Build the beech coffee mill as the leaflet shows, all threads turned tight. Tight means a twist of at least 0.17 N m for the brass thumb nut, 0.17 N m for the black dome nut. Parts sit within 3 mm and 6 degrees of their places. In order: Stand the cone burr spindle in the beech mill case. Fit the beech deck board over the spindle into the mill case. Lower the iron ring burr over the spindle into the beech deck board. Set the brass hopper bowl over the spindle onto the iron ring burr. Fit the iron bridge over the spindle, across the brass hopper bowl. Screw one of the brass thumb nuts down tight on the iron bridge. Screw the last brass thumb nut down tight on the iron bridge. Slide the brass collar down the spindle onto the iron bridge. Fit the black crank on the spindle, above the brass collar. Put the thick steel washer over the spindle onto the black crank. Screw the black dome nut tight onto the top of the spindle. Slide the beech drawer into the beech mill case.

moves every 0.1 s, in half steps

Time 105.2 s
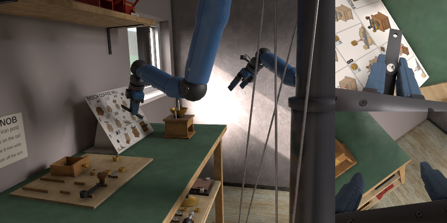C510 R587546652453571553575500566094e636529548 L456561601479589542534546418021e519527518

L550482555517478473500
L552482553514478473500
L552482551511478473500
L551482549510478471500
L552482548510478471500
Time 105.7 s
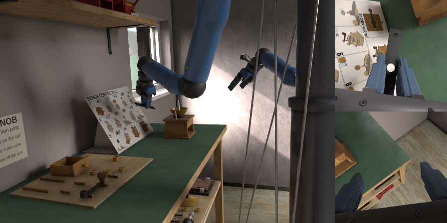C510 R587546652453571553575500566094e636529548 L470557616493587549563542435021e519525523

L554482546509478470500
L554482544506478469500
L553482542504480471500
L553480542503480469500
L553480539502478467500
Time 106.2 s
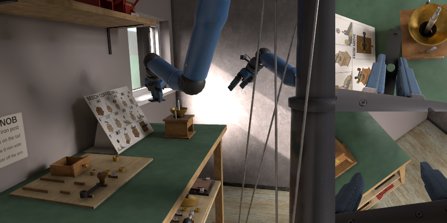C510 R587546652453571553575500566094e636529548 L485552628507584553584524452021e519523530

L552480538500478469500
L549482535500480472500
L539486525499486477500
L527488517497490484500
L515494509498494491500
